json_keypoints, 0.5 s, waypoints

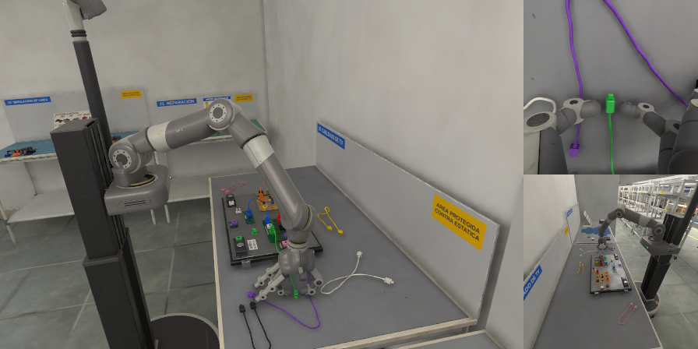R 538 -397 5, -5 1 -100, -98 17 6, 26, tips 0 -27 158, 30 124 158, 0 23 160, -30 125 157. Base. Camera 302 -1188 739, 18 92 -36, 98 -21 -6
{"arm": {"points": [544.8, -398.1, 124.7, 561.1, -400.5, 3.6, 515.5, -392.8, 6.1], "thumb": [0.0, -26.8, 157.8], "index": [30.3, 123.5, 158.1], "middle": [0.0, 22.8, 160.2], "ring": [-30.3, 124.7, 156.8]}, "base": [0.0, 0.0, 0.000]}

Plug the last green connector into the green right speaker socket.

{"arm": {"points": [545.0, -397.3, 141.9, 560.4, -399.7, 20.9, 516.7, -391.6, 23.3], "thumb": [0.0, -25.6, 158.4], "index": [30.3, 125.0, 157.3], "middle": [0.0, 24.1, 160.0], "ring": [-30.3, 124.7, 156.9]}}
